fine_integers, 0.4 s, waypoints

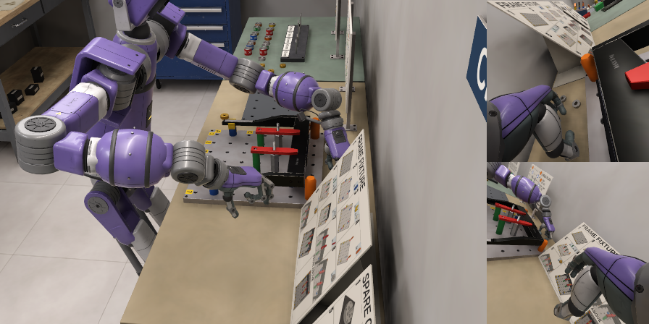R 392 -380 164, 14 10 -98, 80 57 17, 62, tips 15 8 124, 23 85 125, 6 85 126, -10 41 66. L 591 -17 4, 0 0 -100, -44 90 0, 21, tips 17 -22 107, 17 -72 108, 6 -44 74, -10 -40 66. Base. Camera 557 -1336 924, -15 82 -55, 99 14 -6
39223,-37989,16416,14025,27104,2353,6184,1489,848,12441,2334,8535,12545,638,8529,12585,-1017,4062,6612,59067,-1715,373,7070,-30600,-26,2102,1667,-2174,10673,1690,-7187,10758,621,-4364,7401,-990,-4038,6634,0,0,0

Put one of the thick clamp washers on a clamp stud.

39243,-37999,16388,14026,27107,2362,6153,1494,826,12447,2335,8518,12545,641,8512,12583,-1015,4062,6621,58677,-6040,219,4119,-31124,-27,2109,1740,-2170,10626,1617,-7218,10712,620,-4365,7411,-989,-4038,6644,-18,-4,-1
